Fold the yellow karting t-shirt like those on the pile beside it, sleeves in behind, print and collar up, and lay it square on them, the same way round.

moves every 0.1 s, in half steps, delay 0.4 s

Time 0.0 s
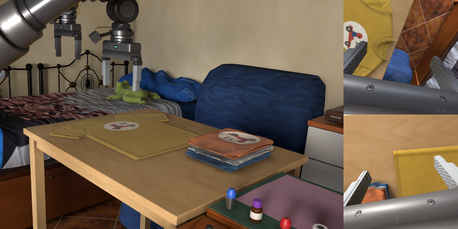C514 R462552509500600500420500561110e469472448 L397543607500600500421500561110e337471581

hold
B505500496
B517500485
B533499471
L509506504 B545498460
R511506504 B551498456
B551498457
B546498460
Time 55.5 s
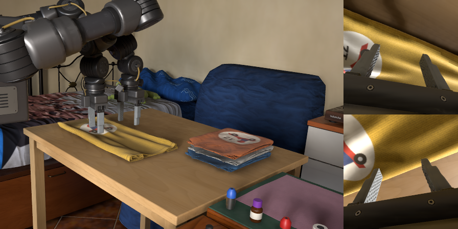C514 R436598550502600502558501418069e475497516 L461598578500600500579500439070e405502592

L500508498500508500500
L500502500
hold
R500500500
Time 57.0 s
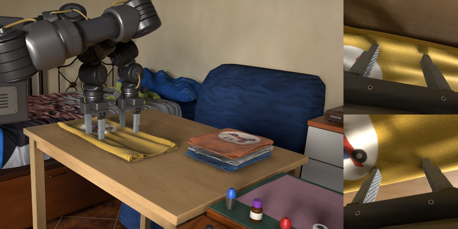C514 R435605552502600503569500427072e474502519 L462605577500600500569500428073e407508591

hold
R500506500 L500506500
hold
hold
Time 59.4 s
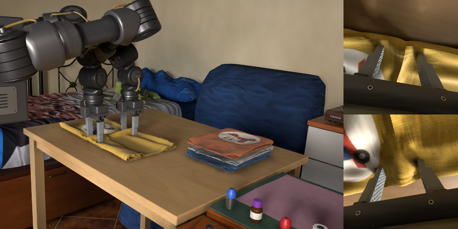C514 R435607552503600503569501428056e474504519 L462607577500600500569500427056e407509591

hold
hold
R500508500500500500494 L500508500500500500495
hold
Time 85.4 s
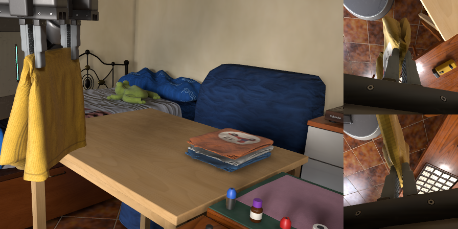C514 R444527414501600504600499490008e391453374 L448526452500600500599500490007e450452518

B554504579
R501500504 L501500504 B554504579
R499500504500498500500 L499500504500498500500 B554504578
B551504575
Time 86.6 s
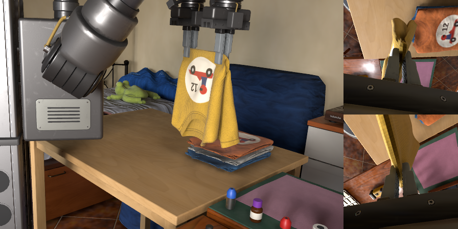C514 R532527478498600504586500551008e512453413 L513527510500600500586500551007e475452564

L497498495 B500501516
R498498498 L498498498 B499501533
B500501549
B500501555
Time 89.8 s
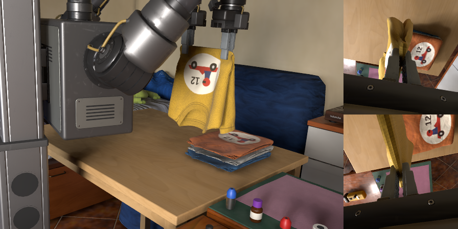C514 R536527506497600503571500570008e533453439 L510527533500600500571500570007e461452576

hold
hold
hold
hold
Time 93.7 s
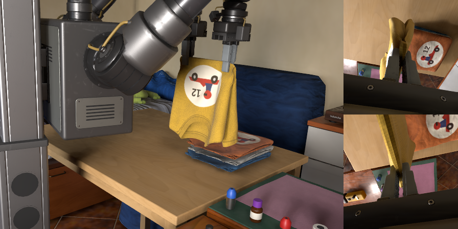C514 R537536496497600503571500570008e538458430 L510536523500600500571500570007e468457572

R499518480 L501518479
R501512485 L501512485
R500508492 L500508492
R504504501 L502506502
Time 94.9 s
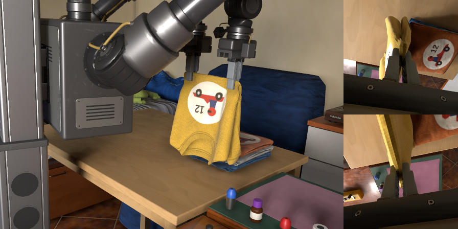C514 R542546492497600501571501570008e543463429 L515546519499600499571501570007e476463569

R527516529498498500500 L529516528498500500500
R524516523498498500500 L524516523
R519512520498500500500 L519514520498500502500
R516510515 L514510517
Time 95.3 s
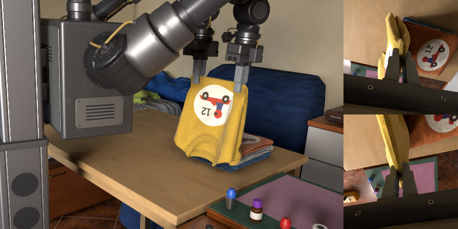C514 R548549499495600500571504570008e546465437 L521549526497600498571504571007e477466571

R511508512 L511508512
L505504505
hold
hold
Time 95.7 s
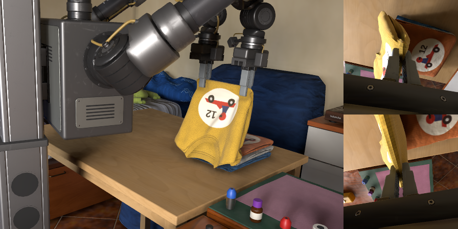C514 R552552503494600498571505570008e547467443 L525552530496600496571506570007e479468573

hold
R505502505498500502500 L505504505498500500500
R510508510 L511508512
R514512515498498502500 L514512517
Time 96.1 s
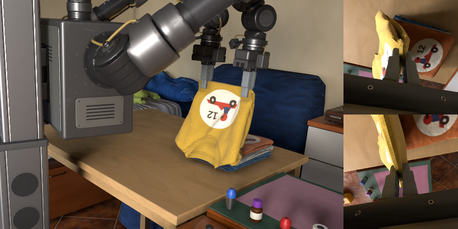C514 R553553504494600499571505570008e547467444 L526553531496600496571505570007e480469573

R517514519498498500500 L517514519498500500500
R519516520 L519516518
R521518522498500500500 L521518522498500502500
R524522523498500502500 L524522523498500502500
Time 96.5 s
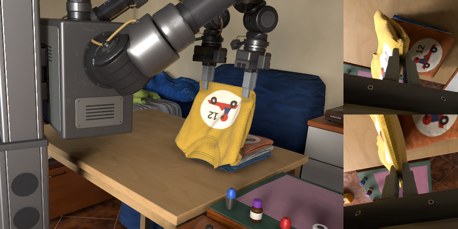C514 R555554505493600498571507570008e548469446 L528554532496600496571506570007e481470574

R524524525498500502500 L524524525
R527528527498500502500 L527526527498498500500
R527528527 L527528529497498503500
R527532527498500500500 L527532529
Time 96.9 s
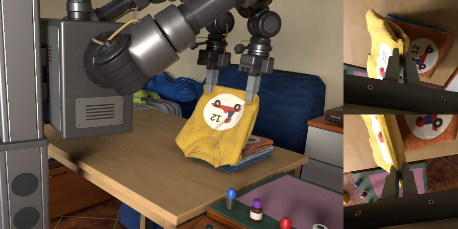C514 R559558509492600496571508570008e549471452 L532558537494600494571508570007e483474574

R527534529498498502500 L527534527498500502500
R527536529498498502500 L527536527
R527536527498500502500 L527536527498500500500
R525536527498500500500 L527538527498500500500
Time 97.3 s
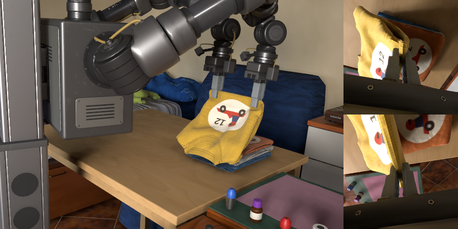C514 R564564515491599495571510570008e551476460 L538564542493599492570510570007e486479575

R525538527498500500500 L527538527498500502500
R524540525498500500500e505542542 L524538525498500502500
R524540523498500502500e505544540 L524538523
R521538520498500502500e503540538 L521538522498500500500
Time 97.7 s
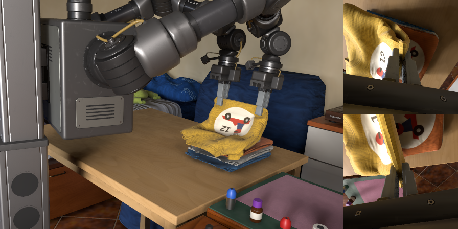C514 R570571521489599494570512570008e552482469 L543571548492599491571512570007e489485575

R519536520 L519536520
R517534519498500500500 L516536517498500500500
R516532517 L516532515498500502500
R516528515 L515530513
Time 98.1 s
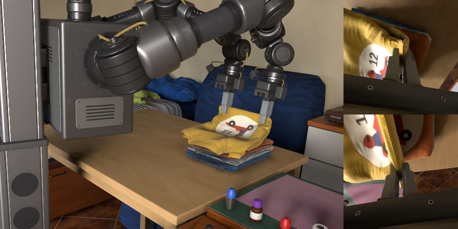C514 R575579525487599492570515570008e553490478 L548579552490599490571514570007e493492574

R513528511 L513526513
R510522510498498500500 L511524512
R508518508 L508518508
R506510507 L505512505
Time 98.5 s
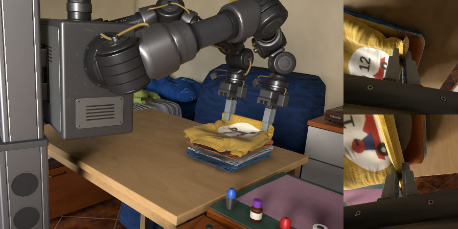C514 R578586529487599491570516570008e552496484 L551586556489599489570516569007e496499572

hold
hold
hold
hold
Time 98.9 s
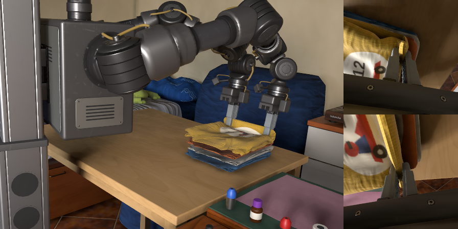C514 R580589531486599490570517570008e551500488 L553589558489599489570515569007e497502571

R500504500
hold
hold
hold
R502504502502500500510 L500502502498498500510
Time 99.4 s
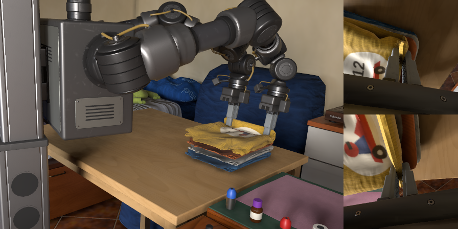C514 R580589531487599490570516570008e551500488 L553589557489599489570515569007e497502571

R505502503502502500508 L503500503500498500509
R507498505502502500519 L505498505500500500520
R510496506503502497500 L508496506502500498500
R510494508505500497522 L509492510503500497522
R509494510505500497500 L509492510505500495500
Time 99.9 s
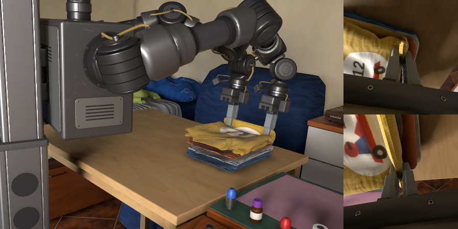C514 R580589531487599491570516570013e551500488 L553589558489599488570516570008e497502571

R509494512503500495511 L510494510505500495515
R511496512503500495500 L511496512
R513496511505500495500 L511498514503500497500
R513496513505500495500 L513498513505500495500
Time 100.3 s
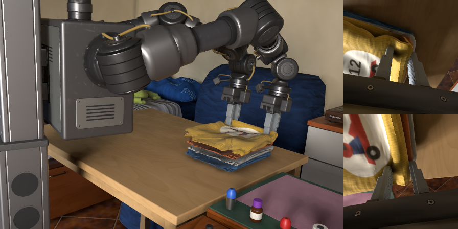C514 R582589532488599493570513570038e552500488 L555588559490599490570514570038e497502571

R516494515505500495500 L515496513507500494500
R516494517507500494500 L516492517507500494500
R519490518507500494503 L517490519507500494503
R518486516507500494500 L518486516506500492500
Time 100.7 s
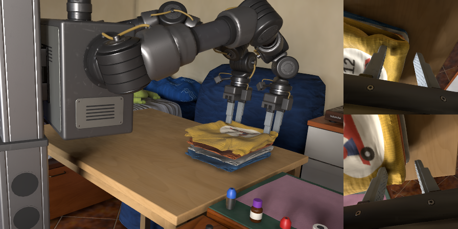C514 R584588534491600496571509570048e551500488 L557588562493599493571510570048e497502570

R516480515505500495500 L516482515506500492500
R511472512503500495500 L511472512
R504464507502500498509 L506462507502500500509
R496452499 L498450498500500500500
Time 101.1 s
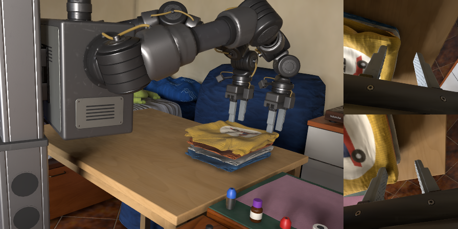C514 R588586538495600500571503570051e551500489 L561586565497600497571504570050e497502568

R487442487500500500515e498464480 L487442487500500500515
R476436475 L474436475
R465434465500500500516 L464434467500500500516
R457434454 L455434457
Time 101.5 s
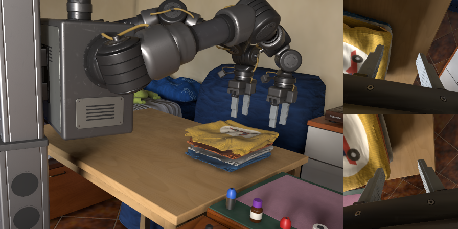C514 R589580540498600502571500570060e549496489 L563580567500600500571500571060e497498567

R452438450500500500511 L452438450500500500511
R450446450 L452446450
R455454455500500502510 L455454455498500502510
R463466463 L463468465498500502500
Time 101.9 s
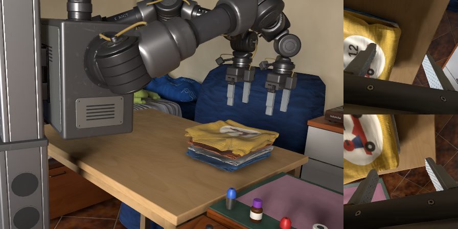C514 R584567535498600503571500570090e550485478 L557567562500600500571500571090e491486569

R473478473 L471478474
R484490485498500500500 L484488485
hold
R498500500
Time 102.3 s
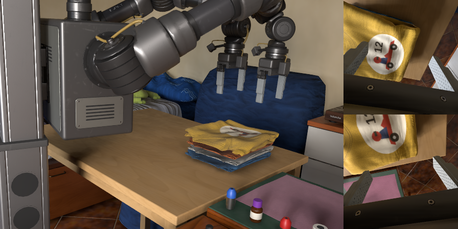C514 R575557525498600503571499570110e550477465 L548557552500600500571500571110e486477571

hold
hold
R496502482500500500495 L483502496500500500495
R492506467500500500488 L466506493500500500488
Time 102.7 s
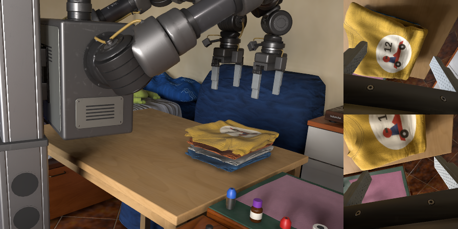C514 R572555522498600502571500570110e550475463 L545554550500600499571501571110e485475571

R491510453 L453510492
R490514447500500500491 L447516492500500500491
R488520439 L441522491
R488524437498500498489 L438526490500500500489
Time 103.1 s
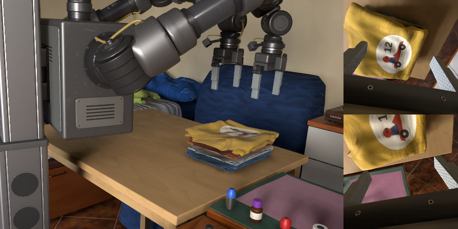C514 R571555520498600502571500570105e551475459 L543555549499600499571501571099e484475574

R488532437 L438532490
R488538439498500500489 L440540489500500500489
R488546445498500500500 L446548490
R489552451500500500489 L453552490500500500490
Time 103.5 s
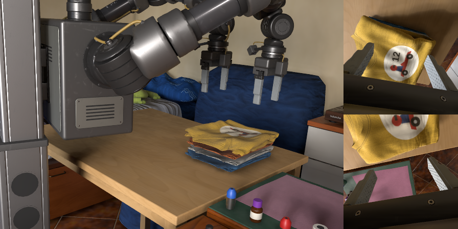C514 R569559509498600502571500570083e554477447 L532559547500600500571500571082e481475583

R489560459500498498500e513526468 L461558490
R489562468498500498491 L467562491500500502491
R491562477 L475564491
R492564483500500500493 L482564494500500500492e519538502
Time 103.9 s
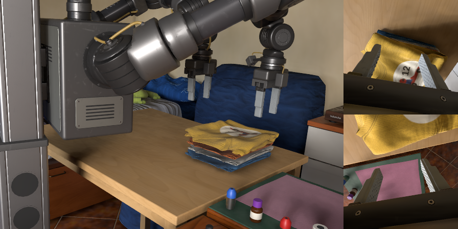C514 R567567497499600501571500570060e557481437 L520567545500600500571500571060e480479590

R495562489 L490560494e518534498
R494556493500500500495 L495556495500500500496
R495548497 L497550497
R496540501 L500540498
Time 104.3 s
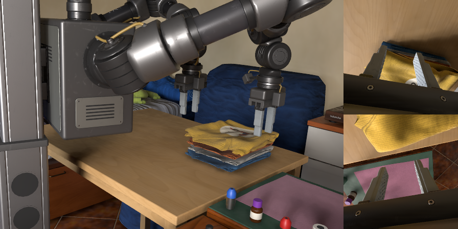C514 R565580491499600500571500570041e560488434 L514580543500600500571500571041e484487592

R498524502 L500524500
hold
hold
hold
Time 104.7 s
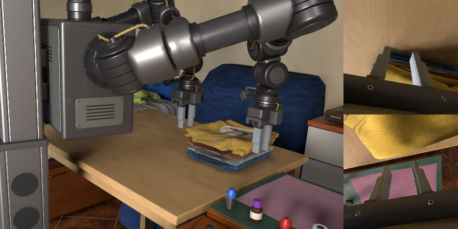C514 R564591490499600500571500570035e562494435 L513591543500600500571500571035e488494591

hold
hold
R497500503 L503500497
R495500505 L505500493
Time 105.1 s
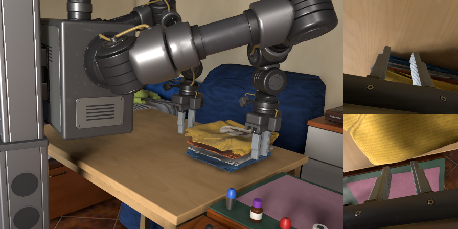C514 R564593490499600500571500570035e563495435 L513593543500600500571500571035e488495591

R494500508 L506500490
R492500508 L508498492
R492500508 L508498492
R492500508500498498500 L508500492
R492500508 L508500492
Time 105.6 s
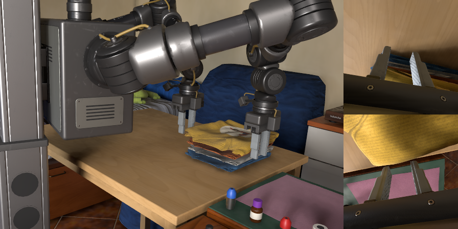C514 R563593491499600500571500570035e563495436 L514593542500600500571500571035e489495590

R492500508 L508500492
R492500508 L508500492
R492500508 L508500490
R492500508 L508500490
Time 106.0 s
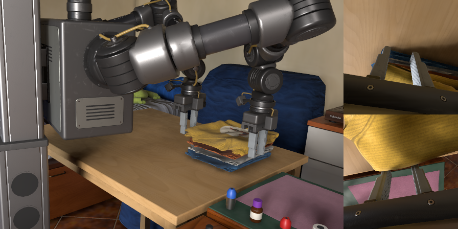C514 R561593492500600500571500571035e563495438 L516593540500600500571500571035e490495588

R492498508 L508498490500502500500
R492498508 L508498492
R492500508 L506500492
R492500508498500500500 L506500492
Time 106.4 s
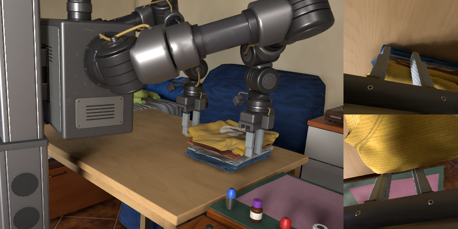C514 R560593494500600500571500571035e563495440 L517593538500600500571500571035e491496586

R494500508 L508500492
R494500508 L508500492
R500500500 L500500500
hold
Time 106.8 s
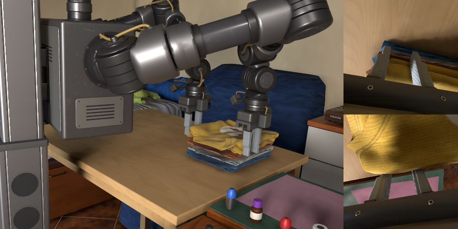C514 R558593496500600500571500571035e563495442 L519593536500600500571500570035e491496584

hold
hold
hold
hold
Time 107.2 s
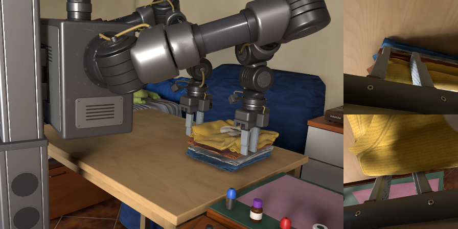C514 R558593496500600499571500571035e563495443 L520592536500600500571500570035e492496584

hold
R503500497 L497500503
R508500492 L492500508
R513498487 L489498513
R515496484 L487496515
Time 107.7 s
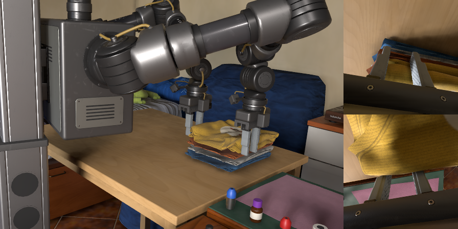C514 R558593496500600499571500571035e563495443 L520593536500600500571500570035e492496584

R516492482 L486492518
R518488481502500500503 L486490522
R517480484 L489484523
R515474486500500500513 L491478525500500500513
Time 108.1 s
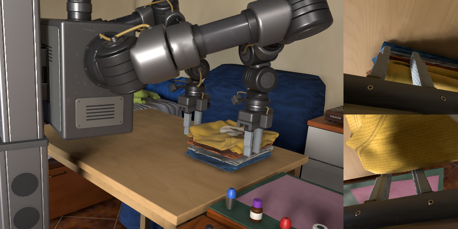C514 R560592494500600499571500571035e563495440 L518592538500600500571500570035e490496586

R512466491 L495468524
R507460496500500500512 L497462523500500500525
R503450503 L503454522
R502442508500500500512 L506446519500498500512
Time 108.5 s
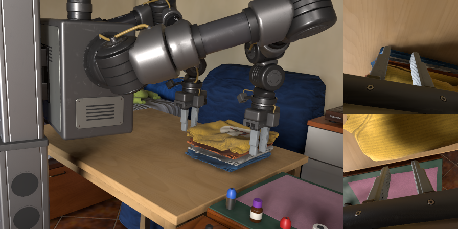C514 R564589491500600500571500571048e562493435 L515589543500600500571500570035e488493591

R499436515 L510438516e474456504
R495430522500502500511 L512432516500500500511e473452500
R492426527 L513426513e472452496
R493422530500500500510 L514422509500500500510e473452492
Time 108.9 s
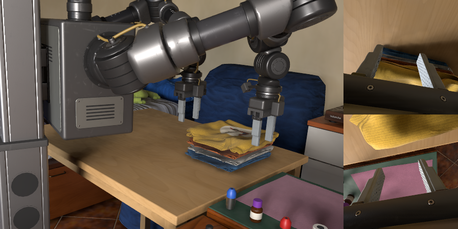C514 R565579491500600500571500571072e560488433 L516580547500600500571500570072e483487594

R493424534 L513424505e474454485
R492424537500500500508e464444531 L513424503500500500508
R492430537e462446533 L511426502
R493432534500500500506e466452532 L509430502500500500505e471446470
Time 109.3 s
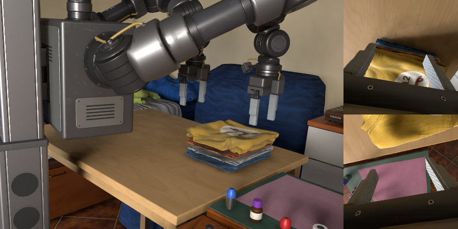C514 R564564496500600500571500570093e555479436 L518566550500600500571500571094e478478594

R495442532e468460530 L506438499e471448470
R496450528500500500503e465460528 L506446499500500500503
R499462521e470468523 L503458497
R500470516 L502468500
